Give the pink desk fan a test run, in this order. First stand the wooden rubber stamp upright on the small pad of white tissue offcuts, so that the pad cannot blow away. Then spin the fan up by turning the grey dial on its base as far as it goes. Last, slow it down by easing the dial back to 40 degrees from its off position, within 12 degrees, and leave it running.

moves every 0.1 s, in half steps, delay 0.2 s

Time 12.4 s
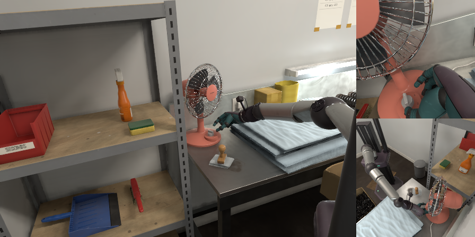C521 R537623521419559494490497599028t515517624i515577625m506544574r490540566l479540559e607570414

R487522494i500503500
R495510495502500502500
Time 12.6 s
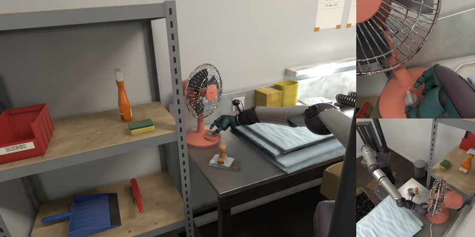C521 R533627521419559493490497599025t515519624i515575625m506544574r490540566l479540559e603574415

R499502496r500500499
hold
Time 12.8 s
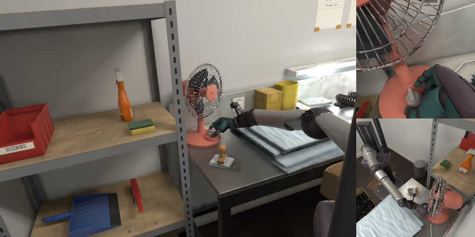C521 R532629520419559494490497599029t515516624i515577625m506544575r490540567l479540559e601577414

hold
hold
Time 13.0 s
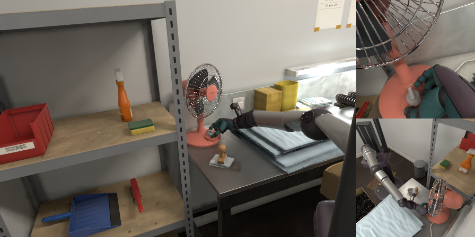C521 R531630521419558494490496599029t515516624i515577625m506544575r490540566l479540559e601578414

Rt501505500i500495500
hold
Rt500504500i500495500
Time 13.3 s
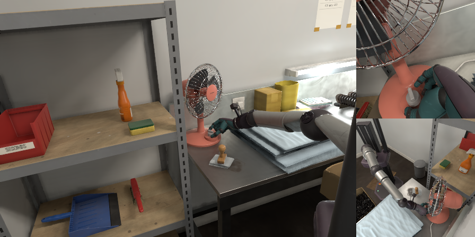C521 R531630521419558494490496599029t515516624i515577625m506544575r490540566l479540559e601578414

Rt500503500i500495500
Rt500503500i500495500
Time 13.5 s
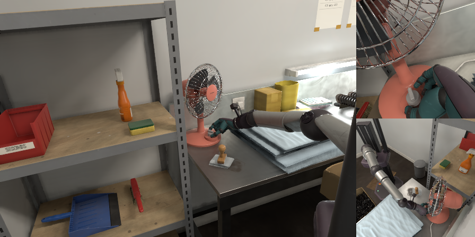C521 R531630521419558494490496599024t515519624i515574625m506544575r490540566l479540559e601578414

Rt500503500i500495500
Rt500503500i500495500
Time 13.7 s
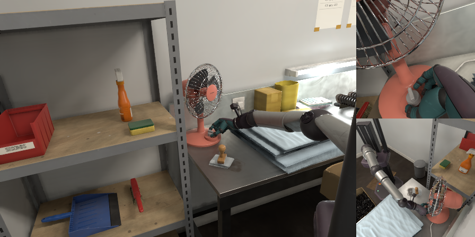C521 R531630521419558494490496599022t515521624i515572625m506544575r490540566l479540559e601578414

Rt499500500i500495500
Rt500499500i500495500
